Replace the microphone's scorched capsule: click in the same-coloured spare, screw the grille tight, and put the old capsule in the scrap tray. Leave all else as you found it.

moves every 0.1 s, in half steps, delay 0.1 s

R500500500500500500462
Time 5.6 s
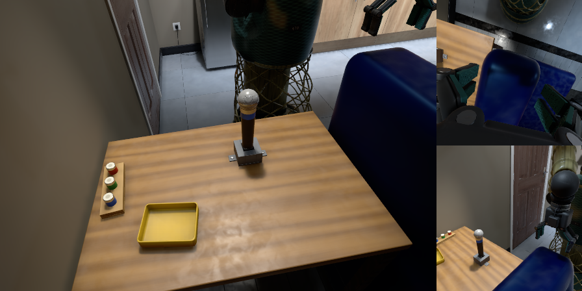C543 R607564414501600499599500515112e544457504

R496500498500502500500
R489500496500504500500
R468500488500514500500
R443500478500524500500
R424500471500532500500
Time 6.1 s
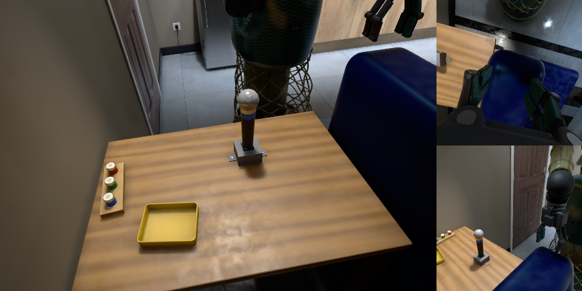C543 R598565410501600499600499502074e542457504

R416500467500536500500
R412502466500538500500
R410504464501538502500
R410504464501538502500
R413504464498538501500
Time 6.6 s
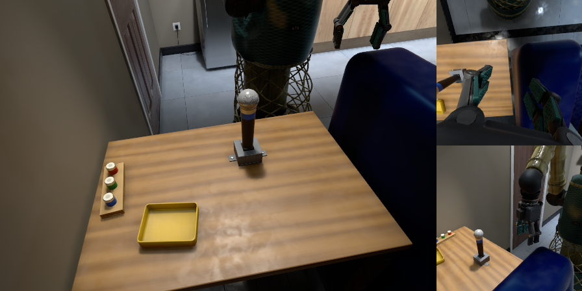C543 R576565402501600500595499470074e537456503

R412504466498538501500
R410504464500538503500
R410506464501540502500e483506480
R413506464500538500500e480508480
R410504464498538501500e484510479
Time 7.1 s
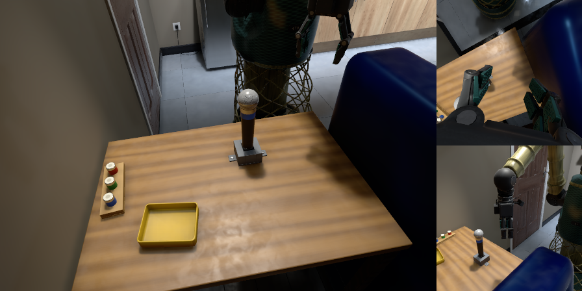C543 R549567391501600500576499436074e532458499

R410504464500538503500
R413504464500538503500
R413504464498538501500
R414502466498536501500
R420500469500534500500
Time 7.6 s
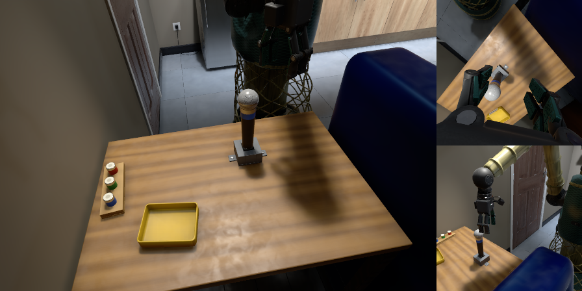C543 R526567382501600500550500413074e528461493

R439500476501526502500
R464500486500516503500
R488498495498508501500
hold
R500500500
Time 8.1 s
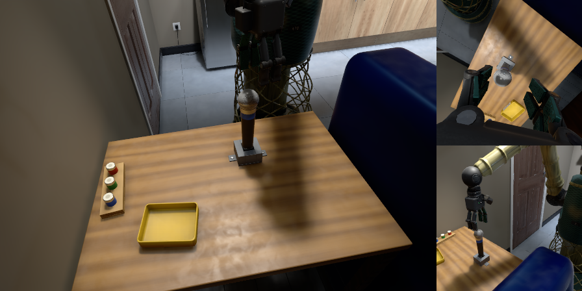C543 R519567379500600500540500408074e526463490

hold
hold
R501502502500502500500
R498510501500506500500
R492522507500516500500
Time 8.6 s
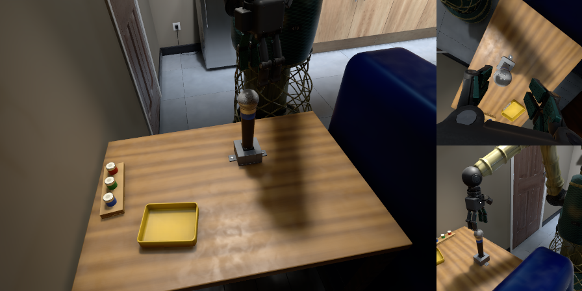C543 R518569379500600500538500407074e527463489

R485534513500528500500
R484544512500534500500
R490548506501536502494
R497550503501536502500
R500550503498536501500
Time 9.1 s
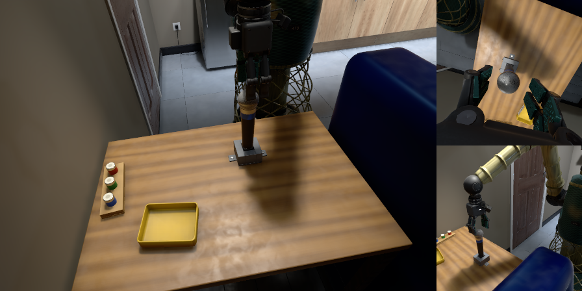C543 R515580381500600501508501400068e533466486

R500540503498530501500
R498526501500520500500
R500512500500510500500
hold
hold
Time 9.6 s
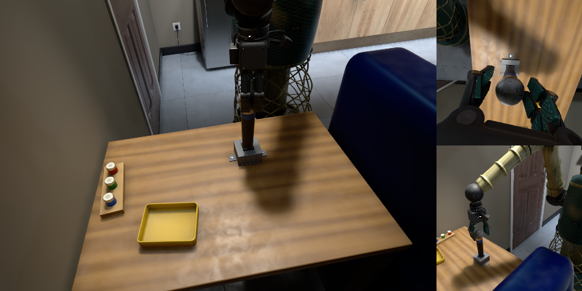C543 R515587382500600500492500400068e537468483

R502500499500500500474
hold
hold
hold
hold
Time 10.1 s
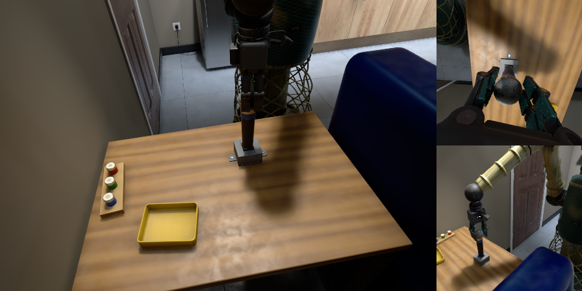C543 R515587381500600500492500400050e537469483

hold
R501500507502470499500e469492504
R501500507502438499500
R501500504502410499500
R503500503502394499500
R503500500502388499500
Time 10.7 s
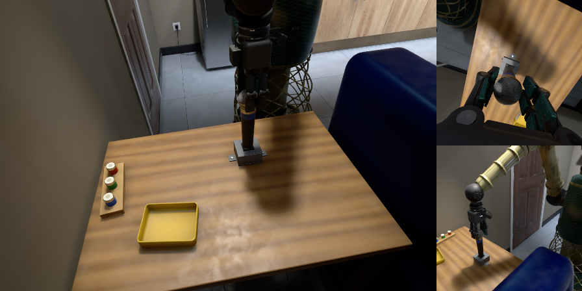C543 R515587382499600500540500408050e523466484

R503500497502386499500e394504497
R505500493502386499500
R506500492502386496500
R512500489500384497500
R515500487499384496500
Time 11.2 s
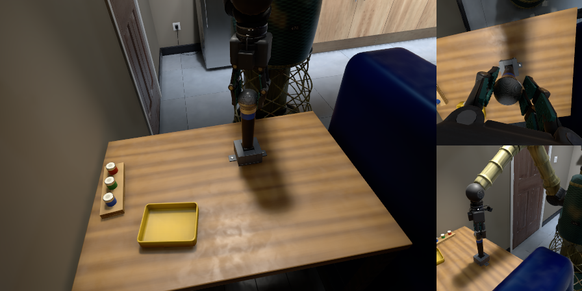C543 R513587383498600501600502498050e497468484

R518500487499384496500
R521500487498384494500
R525500489499384493500e406544489
R526498493499386493500e409548487
R521500500500386494500e417548487
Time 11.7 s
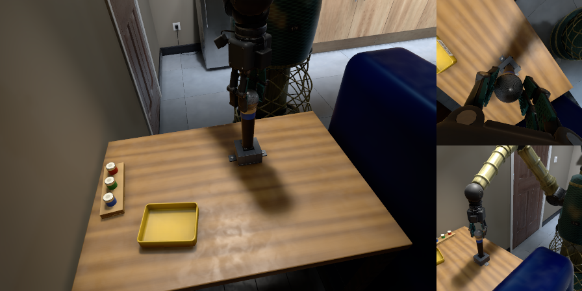C543 R513587381498600500560501580049e475477482

R517500501502386493500e423550488
R518498500502386493500e427552487
R518498500503386495490e432554486
R518498500503386495500e439556485
R519498497503386495500
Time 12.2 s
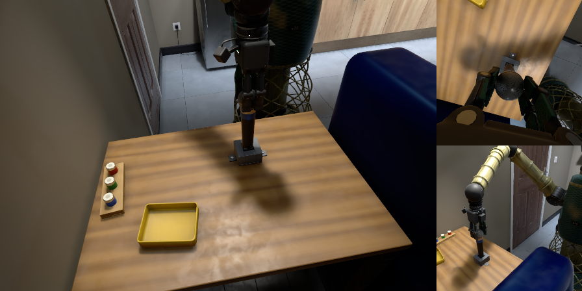C543 R513587381498600499462500592049e458489480

R519498497505386496500
R519498497505386496500
R519498497503386497500e464550483
R519498497502386499500e467548484
R520498496500388497500e474544486
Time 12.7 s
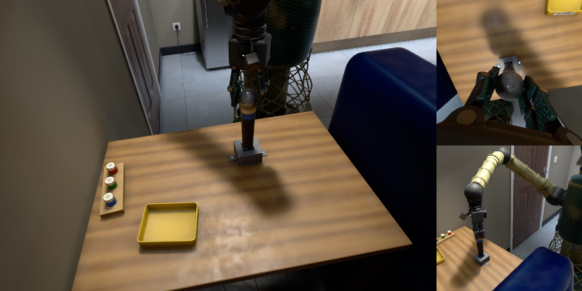C543 R513587381499600500401499513049e447501477

R520496496500396497500e478538487
R520496496500432497500
R520498496499472496500
hold
hold
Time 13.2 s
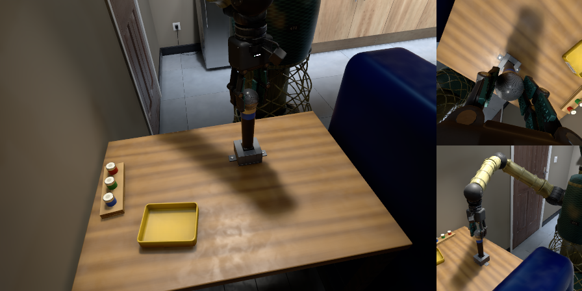C543 R513587381499600501411499454049e445506475

R506500500500500500500
hold
hold
hold
R507500499500500500511
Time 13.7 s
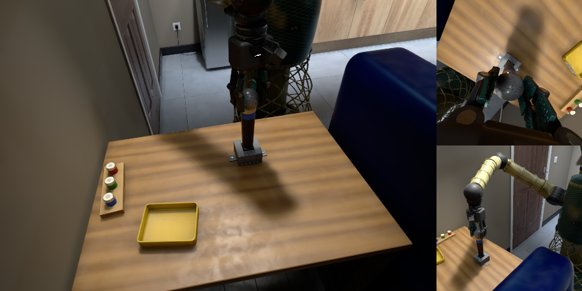C543 R513587381498600501411499454049e444506476

hold
hold
R498500501
R497500503499502498500
R503498500497530497500
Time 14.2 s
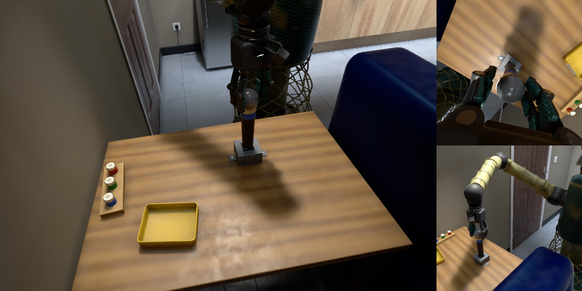C543 R513587381498600501411499454060e444506476

R511496498497572497500
R511496498499598498500e525468505
R510496499498608501500e529464506
R507498502498612501500
R507496502500612500500
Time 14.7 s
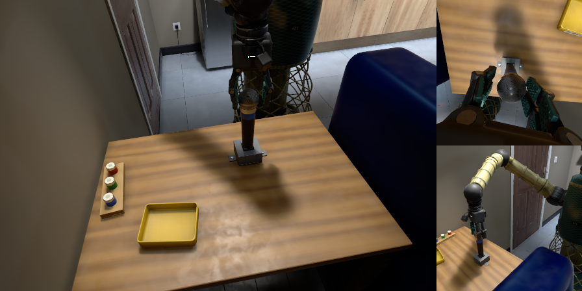C543 R514587381500600500404500528061e450498478

R507496502500612500500
R506498500500612500500e540456510
R503498500498612501500
R500498500498612501500
R501498502500612500500e555456511
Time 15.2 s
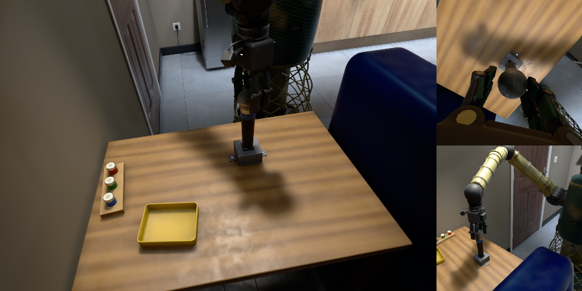C543 R515587381500600500475500597060e462486480

R500498500500612500500
R498500501500612500500
R498498501500612503500e569458509
R500498503500612503500
R500500500500612500500
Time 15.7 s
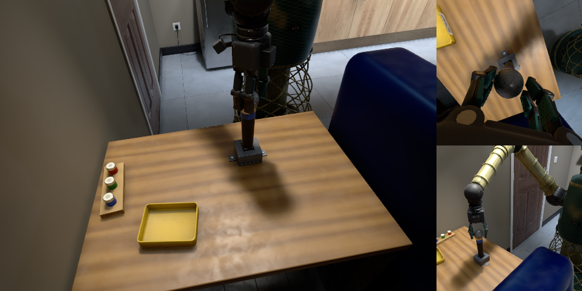C543 R514587381500600500571500570060e480475482

R500500500500612500500
R498498501501612502500
R498498501500610503500
R498500501500610503500e586482504
R498500501498612501500
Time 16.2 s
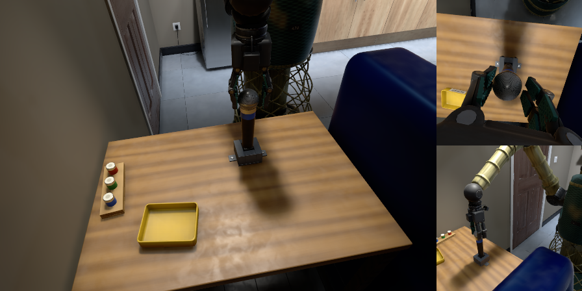C543 R514587381500600500593500464060e503468484

R498500501500610500500
R500498500500588500500
R500500500501554502482
R497500500501526502500
hold
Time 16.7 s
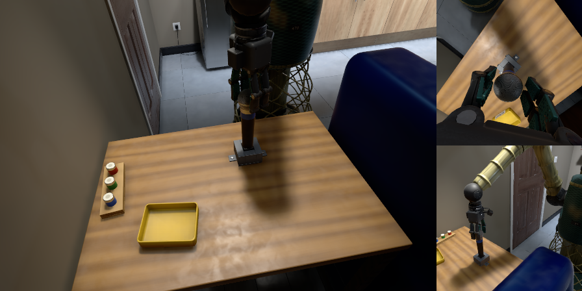C543 R514587381500600500551500414055e519467483

R500500500500488500500
R501500502500464500500
R500500500499432498500
R500500500499406498490
R500500500499392498500e402510501
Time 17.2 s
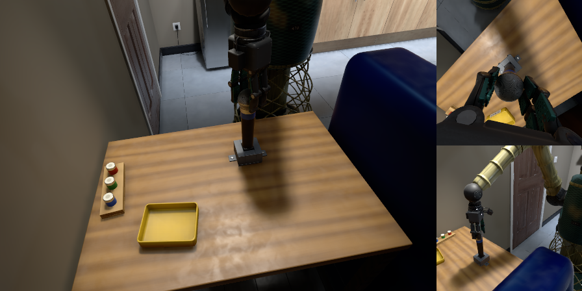C543 R513587381499600500583501444049e509467484

R502500499500388497500
R502500499500388497500
R502498499500388497500
R503498500500386497500
R503498500500386497500e406538492
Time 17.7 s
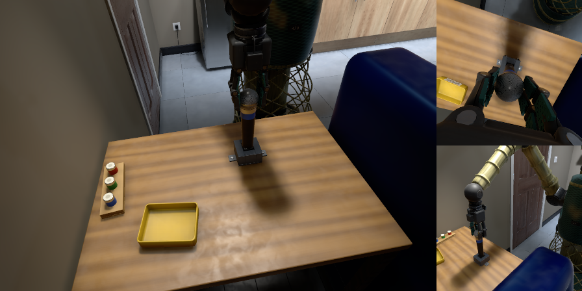C543 R513587381499600500594501533049e485472483

R503498500500388497500
R503498500502388496500
R503498500503388497500
R503498500502388499500e426552488
R503498500503388497500
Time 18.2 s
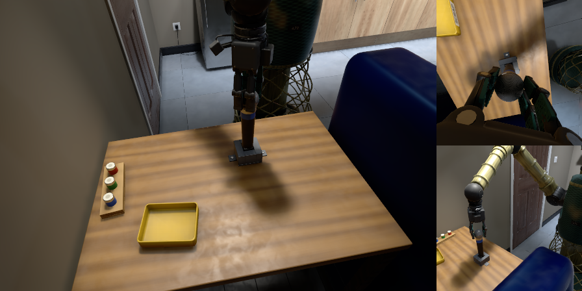C543 R513587381499600499518501598049e465483481

R503498500503388497500
R503498500503388497500
R503498500504388499500
R501498502503388500500e457550487
R501498502503388500500
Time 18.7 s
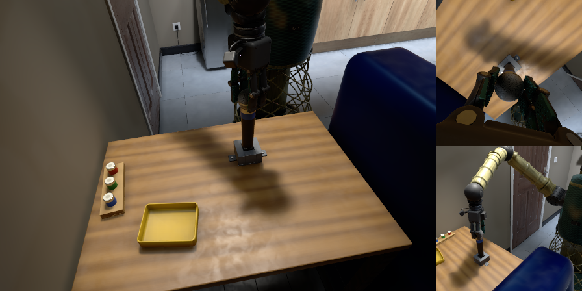C543 R513587381500600499424501565049e450496479

R501498502503388500500
R501498502503388500500e471542488
R501498502501394502500
R500498503501406502500
R500498503501438502500
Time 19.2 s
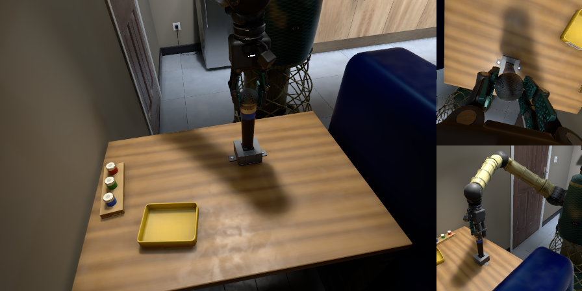C543 R513587381501600500407500464049e443506477

R500498503501474502500
R500498503501494502500
hold
R501498502500500500500
hold
hold
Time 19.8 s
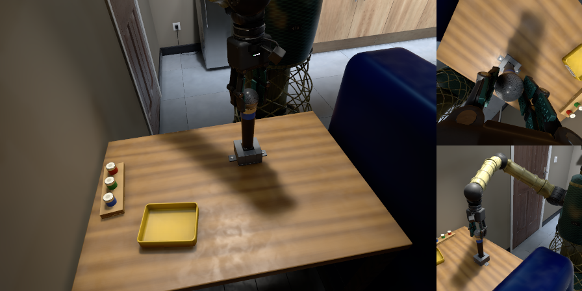C543 R513587381501600500412500452049e442507477

hold
hold
R501498502500500500500
hold
hold
hold
R501498502500500500511
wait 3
R500500500501516502500
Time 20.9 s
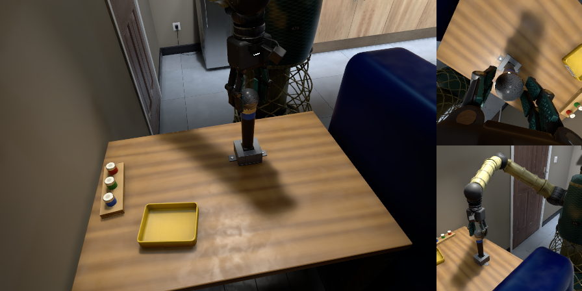C543 R513587381501600500412500452060e442507477

R498500501501554502500
R501498502500588500500
R501496502500604500500e522466510
R500498500498610501500
R500500500498612501500
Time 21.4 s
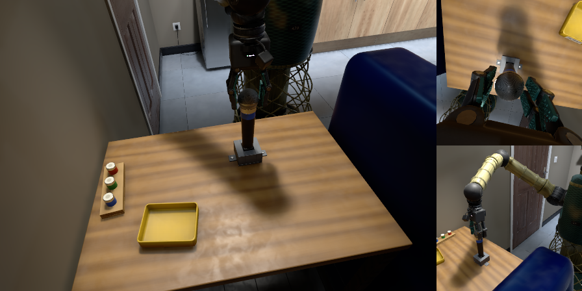C543 R513587381500600500401500516060e448499478

R501498502500612500500e533460508
R501498502500612500500
R500500500501612502500
R501498502501612502500e550456509
R503498500498612501500
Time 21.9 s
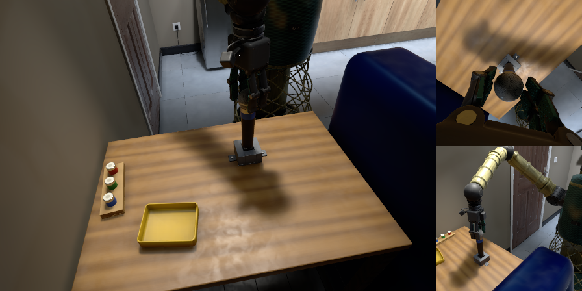C543 R513587381500600500475500597060e459488481

R500498500498610501500
R500500500500610500500
R501498502500612500500e565460507
R501500502501612502500
R500500500501612502500
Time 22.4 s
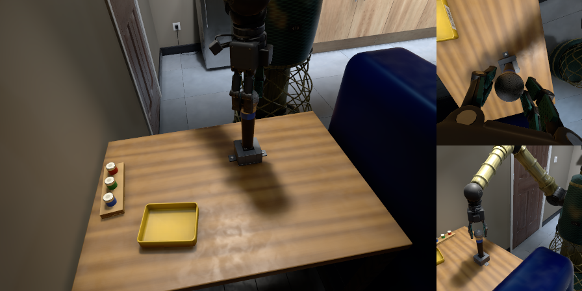C543 R513587381500600500563500578060e477476483

R502498499500612503500
R501498502498612501500e582468505
R501498502498610501500
R500500500501610502500
R502500499501612502500
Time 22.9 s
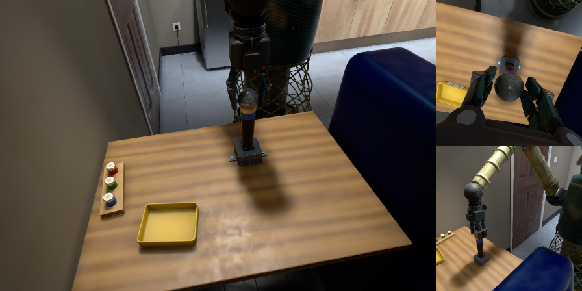C543 R513586381500600500599500485060e500468484

R501500502498612501500e589490502
R500500503498602501500
R498500501500570500500
R502500499501538502482
R502500499501518502500
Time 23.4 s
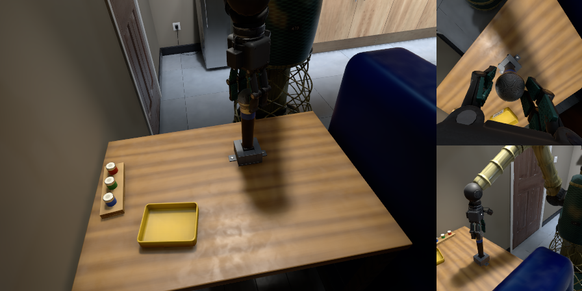C543 R513587381500600500554500416060e518467484

R500498500500500500500
R501498502500474500500
R501498502500448500500
R501498502499420498500
R501498502500398497490
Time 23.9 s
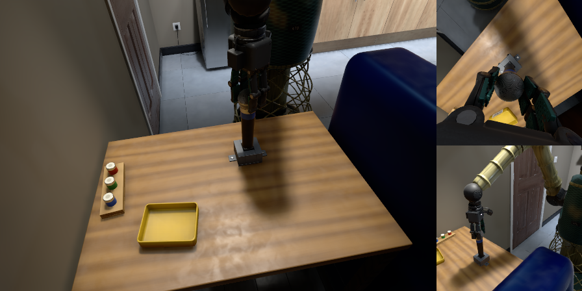C543 R513587381499600500571501430049e511467484

R501498502500388497500
R501498502500388497500e397520497
R501498502502388499500
R501498502503388497500
R501498502503388497500
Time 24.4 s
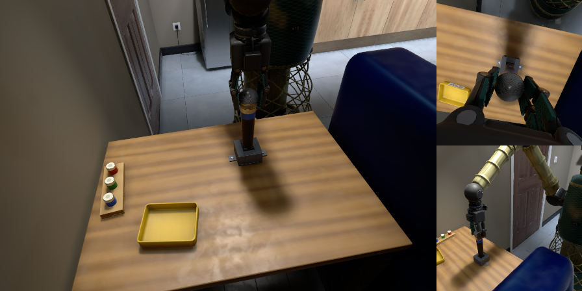C543 R513587381499600499597501525049e487472484

R501498502503388497500
R501498502502388496500e411544490
R501498502503388497500
R500498500503388497500
R502498499503388497500e427554487
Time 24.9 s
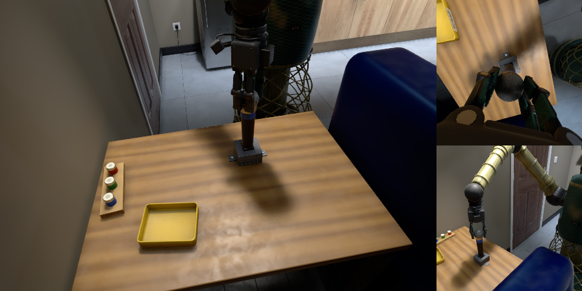C543 R513587381499600499517501599049e467482482

R502498499503390497500
R500498500504390499500
R502498499504388499500
R502498499503388500500e456550486
R502498499503388500500
